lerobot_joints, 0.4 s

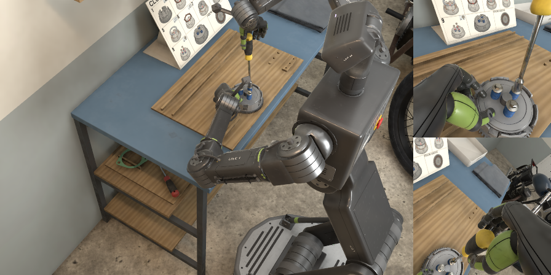R joints 122 35 -122 108 89 -102 146, 455 -251 271, 1 -1 -100, 15 -99 1, 47, tips 15 16 124, 21 78 126, 4 78 126, -12 78 121, -27 80 109. L joints 52 11 -84 85 -147 35 -101, 442 -182 57, -21 -62 -76, -94 33 -1, 11, tips 19 -28 124, 17 -64 125, 7 -44 73, -10 -41 65, -21 -39 59. Torso joints 465. Base. Camera -167 980 1434, 34 -53 -78, -84 -55 1
{"right_j1.pos": 121.6, "right_j2.pos": 34.9, "right_j3.pos": -122.5, "right_j4.pos": 108.3, "right_j5.pos": 89.4, "right_j6.pos": -101.5, "right_j7.pos": 145.7, "right_grip.pos": 49, "right_thumb_x.pos": 15.4, "right_thumb_y.pos": 15.6, "right_thumb_z.pos": 124.3, "right_index_x.pos": 21.2, "right_index_y.pos": 77.6, "right_index_z.pos": 125.6, "right_middle_x.pos": 3.9, "right_middle_y.pos": 78.1, "right_middle_z.pos": 125.6, "right_ring_x.pos": -12.3, "right_ring_y.pos": 78.5, "right_ring_z.pos": 121.4, "right_little_x.pos": -27.5, "right_little_y.pos": 80.4, "right_little_z.pos": 109.2, "left_j1.pos": 51.9, "left_j2.pos": 10.7, "left_j3.pos": -83.6, "left_j4.pos": 84.9, "left_j5.pos": -146.5, "left_j6.pos": 34.8, "left_j7.pos": -101.0, "left_grip.pos": 11, "left_thumb_x.pos": 18.6, "left_thumb_y.pos": -28.1, "left_thumb_z.pos": 124.2, "left_index_x.pos": 16.8, "left_index_y.pos": -64.2, "left_index_z.pos": 124.8, "left_middle_x.pos": 6.6, "left_middle_y.pos": -43.7, "left_middle_z.pos": 72.5, "left_ring_x.pos": -9.5, "left_ring_y.pos": -40.7, "left_ring_z.pos": 65.1, "left_little_x.pos": -21.3, "left_little_y.pos": -39.5, "left_little_z.pos": 58.6, "t1.pos": 465.1, "forward.pos": 0.0, "left.pos": 0.0, "turn_left.pos": 0.0}

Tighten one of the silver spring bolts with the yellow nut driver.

{"right_j1.pos": 121.6, "right_j2.pos": 34.9, "right_j3.pos": -122.5, "right_j4.pos": 108.3, "right_j5.pos": 89.4, "right_j6.pos": -101.5, "right_j7.pos": 145.7, "right_grip.pos": 25, "right_thumb_x.pos": 15.4, "right_thumb_y.pos": 27.6, "right_thumb_z.pos": 124.3, "right_index_x.pos": 21.2, "right_index_y.pos": 65.6, "right_index_z.pos": 125.6, "right_middle_x.pos": 3.9, "right_middle_y.pos": 66.1, "right_middle_z.pos": 125.6, "right_ring_x.pos": -12.3, "right_ring_y.pos": 66.5, "right_ring_z.pos": 121.4, "right_little_x.pos": -27.5, "right_little_y.pos": 68.4, "right_little_z.pos": 109.2, "left_j1.pos": 51.6, "left_j2.pos": 10.4, "left_j3.pos": -84.1, "left_j4.pos": 84.0, "left_j5.pos": -146.5, "left_j6.pos": 35.0, "left_j7.pos": -101.3, "left_grip.pos": 14, "left_thumb_x.pos": 15.6, "left_thumb_y.pos": -27.1, "left_thumb_z.pos": 124.4, "left_index_x.pos": 15.5, "left_index_y.pos": -66.3, "left_index_z.pos": 125.5, "left_middle_x.pos": 6.6, "left_middle_y.pos": -43.7, "left_middle_z.pos": 72.3, "left_ring_x.pos": -9.6, "left_ring_y.pos": -40.8, "left_ring_z.pos": 64.3, "left_little_x.pos": -21.3, "left_little_y.pos": -39.4, "left_little_z.pos": 58.3, "t1.pos": 464.8, "forward.pos": 0.0, "left.pos": -0.1, "turn_left.pos": 0.0}
